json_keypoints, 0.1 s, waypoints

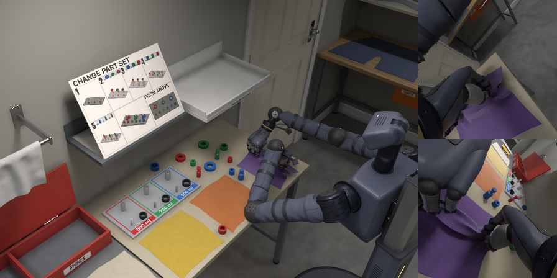R 642 55 43, 12 4 -99, -19 98 1, 0, tips 16 31 123, 21 44 123, 6 44 124, -12 47 121, -28 49 109. L 502 13 41, 12 0 -99, -19 98 -2, 0, tips 16 -46 123, 22 -55 126, 4 -42 123, -12 -47 122, -28 -49 109. Base. Camera -516 1280 1431, 62 -49 -62, -60 -80 4
{"right": {"points": [627.7, 50.1, 161.9, 643.7, 44.7, 42.6, 639.9, 64.3, 42.9], "thumb": [15.8, 31.0, 123.5], "index": [20.5, 43.9, 123.4], "middle": [6.2, 44.2, 124.4], "ring": [-12.5, 47.0, 121.2], "little": [-27.6, 49.0, 109.4]}, "left": {"points": [486.9, 12.3, 159.7, 499.7, 22.6, 40.4, 503.5, 3.0, 40.8], "thumb": [15.7, -45.9, 123.1], "index": [22.1, -54.7, 126.0], "middle": [4.5, -42.4, 123.2], "ring": [-12.1, -47.1, 121.9], "little": [-28.0, -49.3, 109.4]}, "base": [0.0, 0.0, 0.000]}

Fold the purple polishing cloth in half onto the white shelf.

{"right": {"points": [626.0, 49.4, 205.9, 641.9, 43.9, 86.6, 638.1, 63.5, 86.9], "thumb": [16.7, 48.1, 118.4], "index": [19.7, 37.1, 120.4], "middle": [4.4, 41.8, 123.1], "ring": [-12.4, 46.8, 121.1], "little": [-27.0, 49.4, 109.3]}, "left": {"points": [486.0, 11.8, 199.3, 498.7, 22.1, 80.0, 502.6, 2.5, 80.4], "thumb": [20.8, -80.3, 102.3], "index": [19.0, -31.5, 114.3], "middle": [4.9, -35.8, 118.6], "ring": [-12.1, -47.0, 121.9], "little": [-27.9, -49.3, 109.4]}}
